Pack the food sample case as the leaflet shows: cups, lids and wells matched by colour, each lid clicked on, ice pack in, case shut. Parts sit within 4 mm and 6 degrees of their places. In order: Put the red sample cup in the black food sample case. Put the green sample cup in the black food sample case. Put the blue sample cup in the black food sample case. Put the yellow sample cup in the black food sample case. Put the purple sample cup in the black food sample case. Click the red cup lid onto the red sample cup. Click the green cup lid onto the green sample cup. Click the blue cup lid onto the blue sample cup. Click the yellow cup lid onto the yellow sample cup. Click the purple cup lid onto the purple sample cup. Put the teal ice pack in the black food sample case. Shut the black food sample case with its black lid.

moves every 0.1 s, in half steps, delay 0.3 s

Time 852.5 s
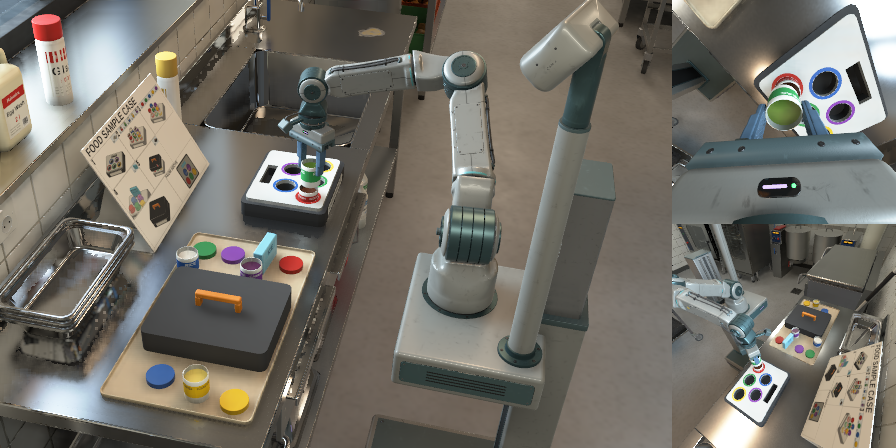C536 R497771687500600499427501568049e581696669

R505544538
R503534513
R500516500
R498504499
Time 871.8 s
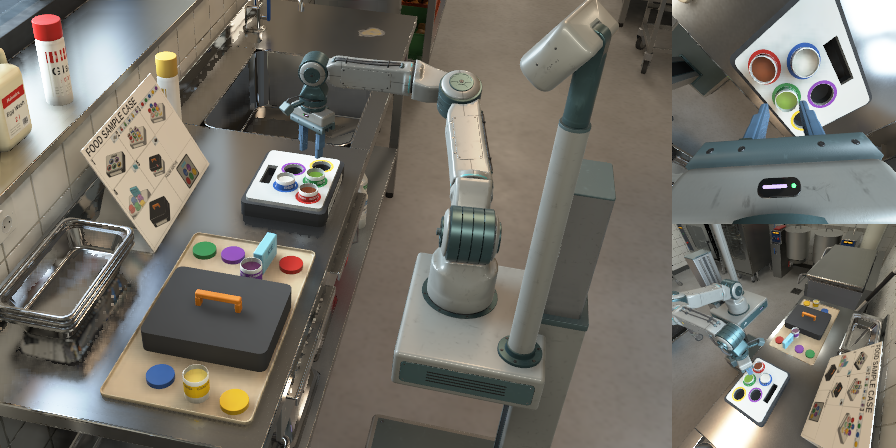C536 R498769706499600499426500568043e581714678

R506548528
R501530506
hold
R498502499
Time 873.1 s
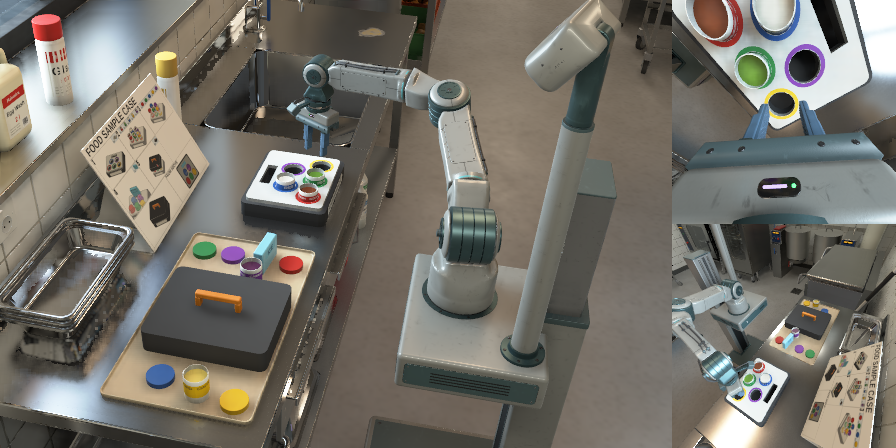C536 R496780719499600500423500563043e576719679

B500500577
B500500573
B500500564
B500500551
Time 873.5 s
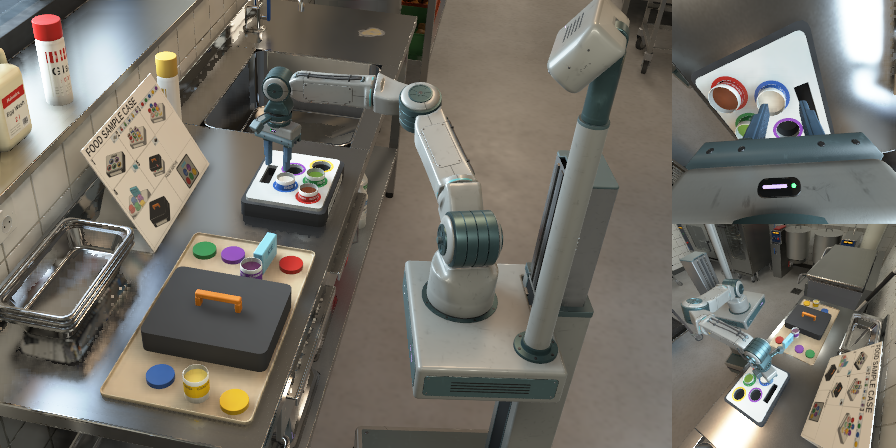C536 R468780693500600500410500544043e554719672

R502500501 B500500535
R503500503 B500500518
hold
R502500504
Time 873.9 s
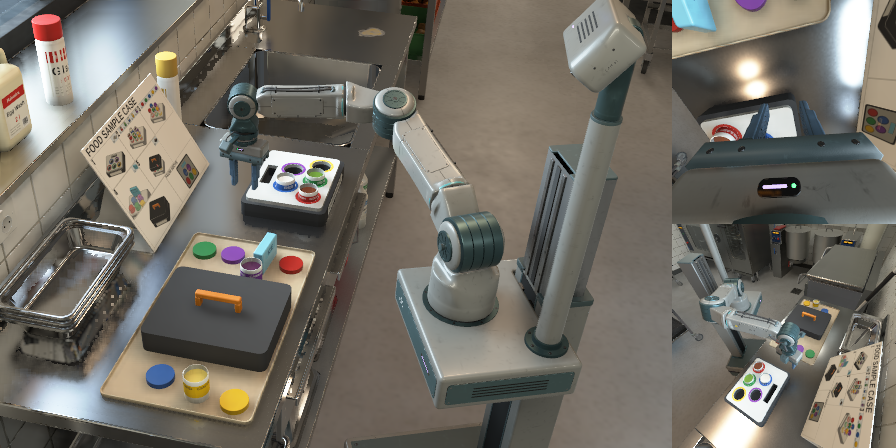C536 R453780673500600500405500530043e541719664

hold
hold
hold
hold
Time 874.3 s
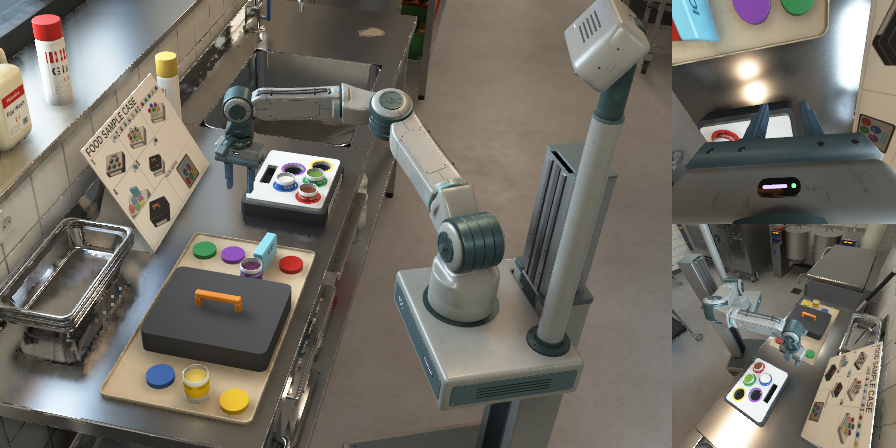C536 R453780672500600500404500529043e541719664

R499490476500500500518
R499484448500502500500
R497484407500504500500
R495492380500504500500
R494498363500504500500
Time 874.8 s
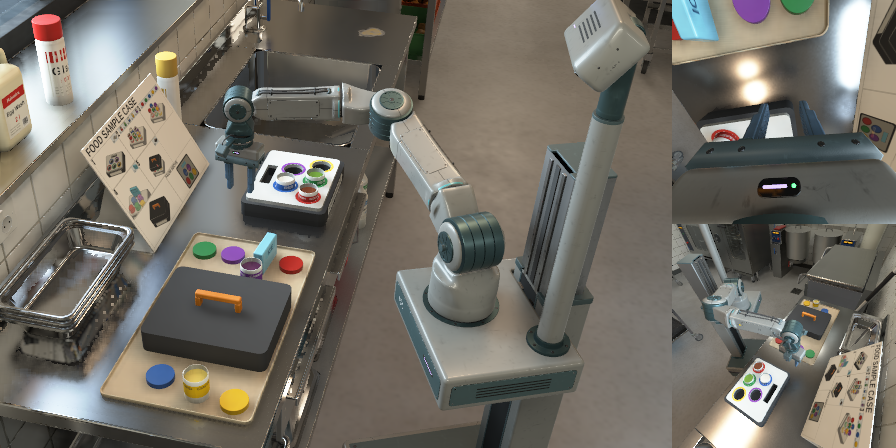C536 R453779669500600499404500530061e541717664

R494502360500504500500
R495504358498506499500e463486472
R494504360e454490467
R494504360500504500500e452488463
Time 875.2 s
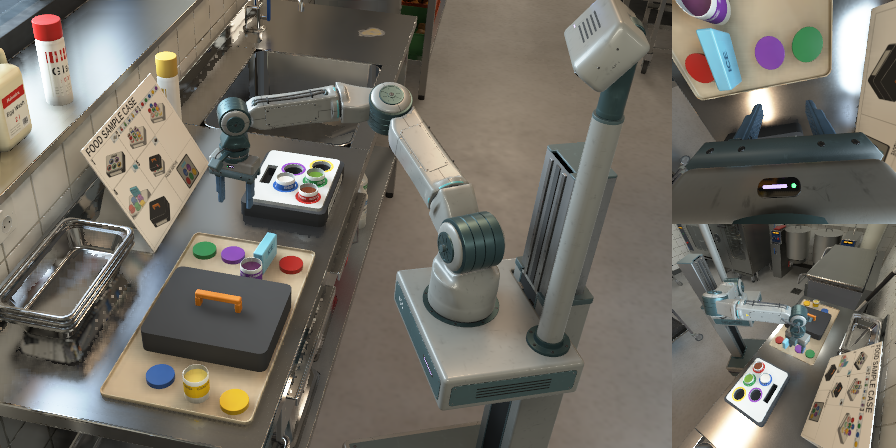C536 R451777646499600500405499533061e537712660

R495504358500504500500e449486455
R495504358500506500500e445488450
R494504360498506499500e442492445
R495502358e439492439
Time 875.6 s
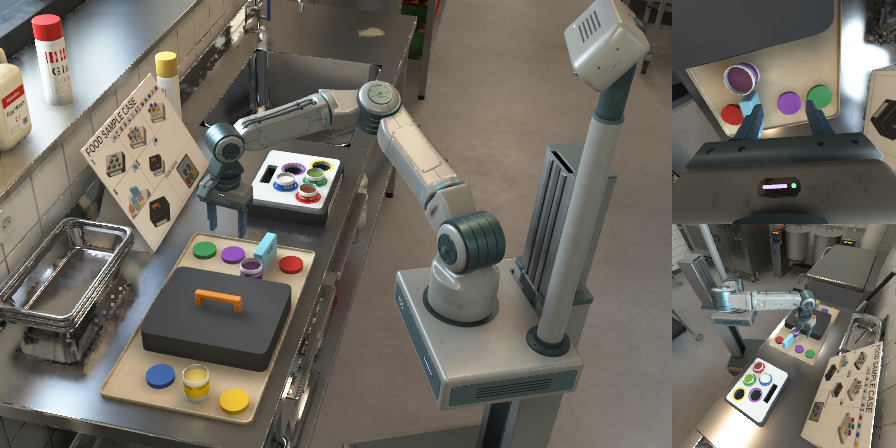C536 R449778621500600500406500535061e530710655

R495504358498504499500e438496434
R495504358499506502500e439498426
R494504360499506502500
R494502360500504500500
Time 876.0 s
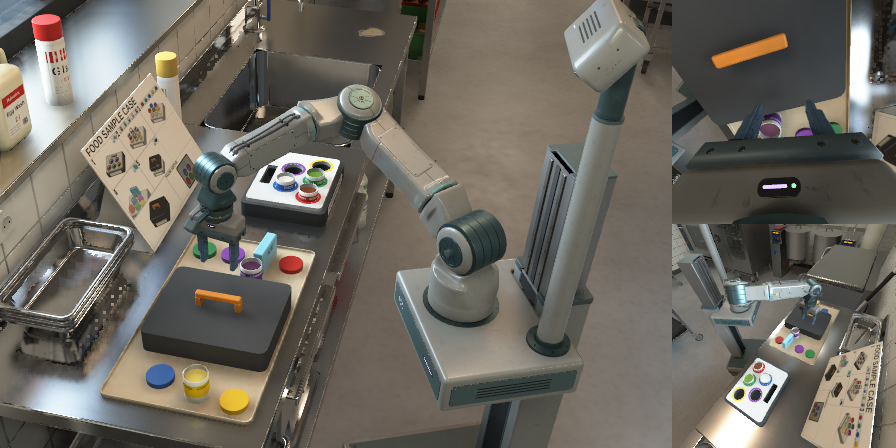C536 R448779589500600500408500539061e515708640

R494502360500504500500
R496504360500504500500
R497506363497506500500
R496510370
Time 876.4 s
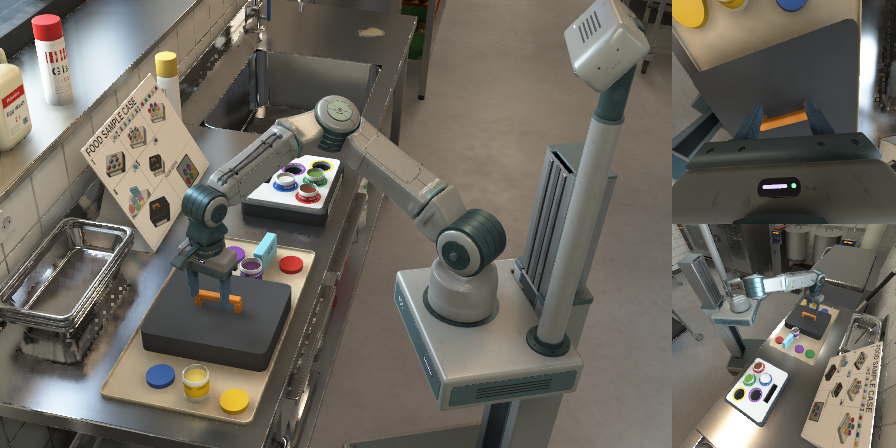C536 R446780561500600501409500542061e503708623

R494516384500504500500
R496524419
R498530455500502500500
R499522486
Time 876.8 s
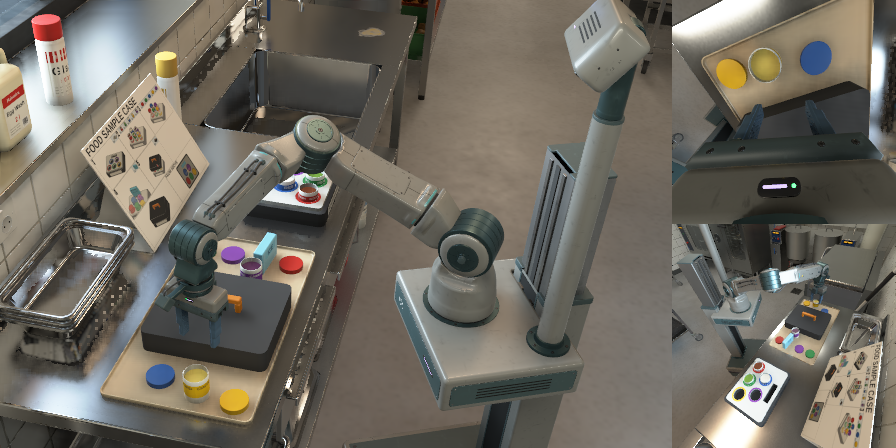C536 R444781537500600500411500545061e496709607

R500508497
hold
hold
hold
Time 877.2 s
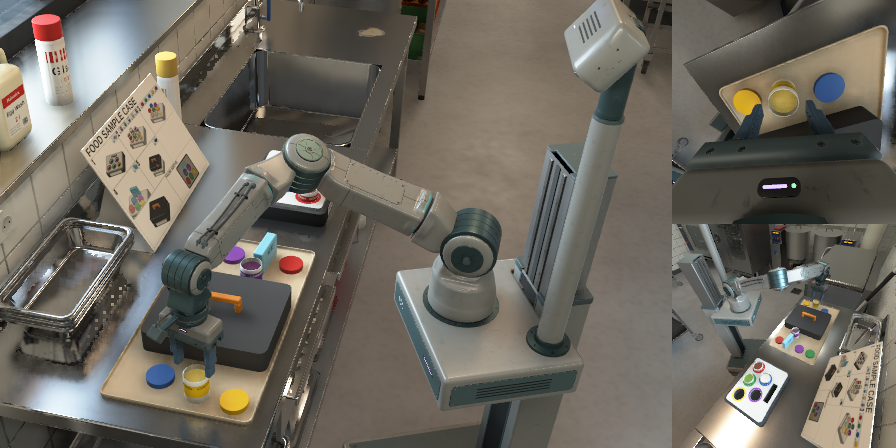C536 R444786525501600501411500546061e492713597

hold
R500494500500510500500
R500490500500520500500e502498504
R500496500500524500500
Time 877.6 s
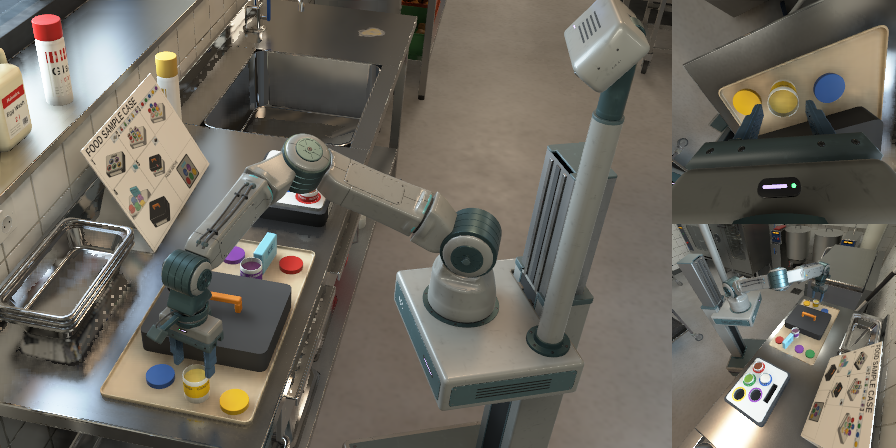C536 R444786525500600500411500546061e492713598

R500506500500524500500
R500508500
R500504500500506500500
hold
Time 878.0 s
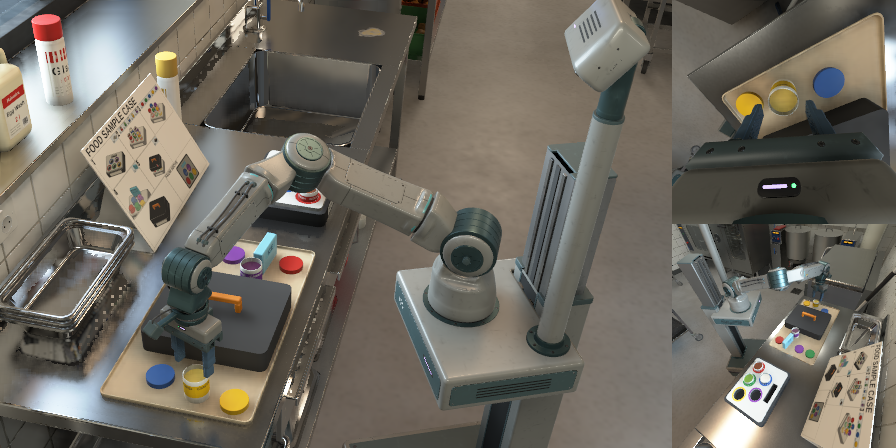C536 R444785525500600500419500559061e492713598

hold
hold
R502518501
R502536501
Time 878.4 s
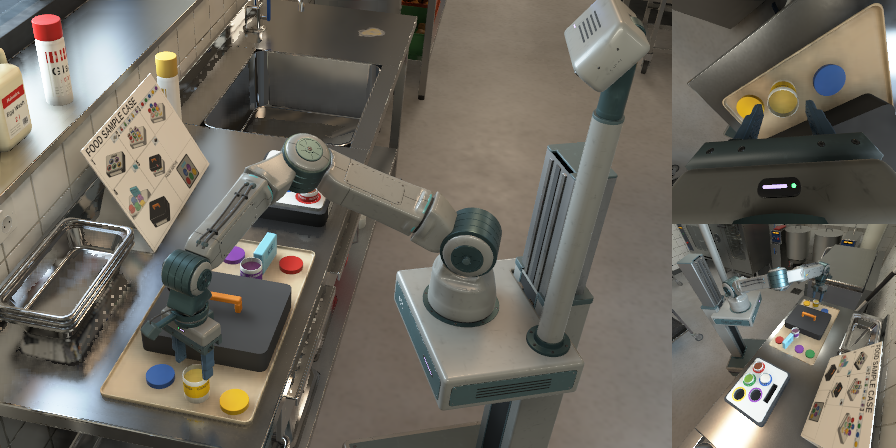C536 R444786525500600500421500561061e492713598

R502544501
R501534498
R501520498
R500508500
hold
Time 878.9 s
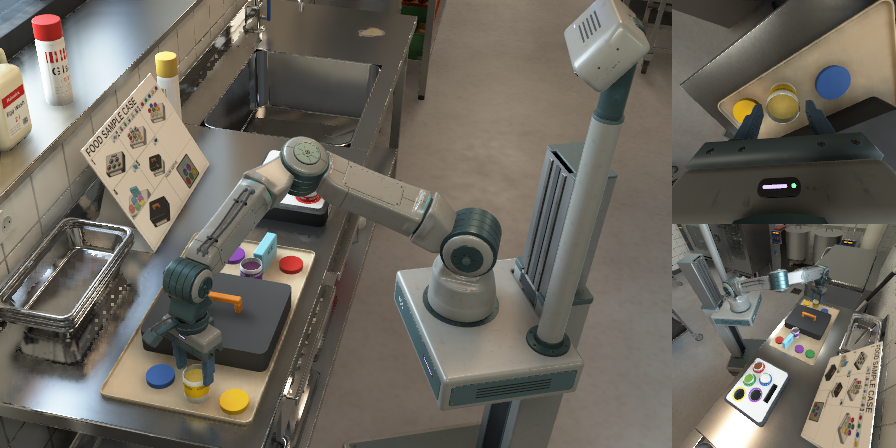C536 R444792526500600500421500561061e491715598

hold
hold
R500500500500500500482
hold
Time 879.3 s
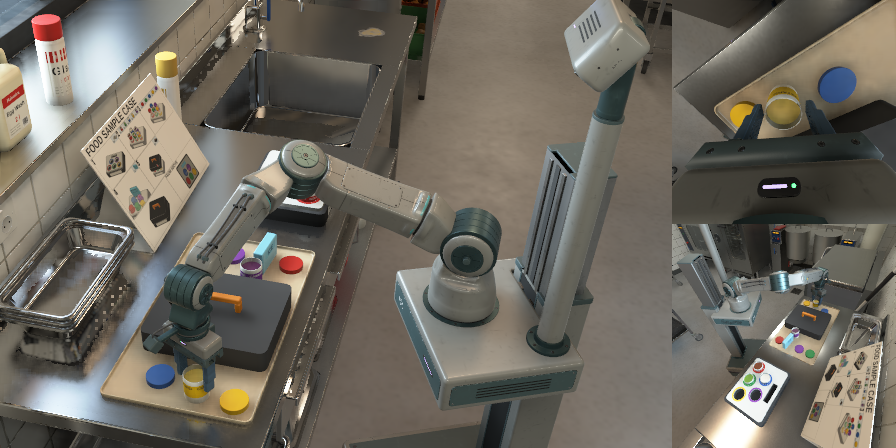C536 R444794525500600500421500561061e490716598

hold
hold
R500484500
R500456500
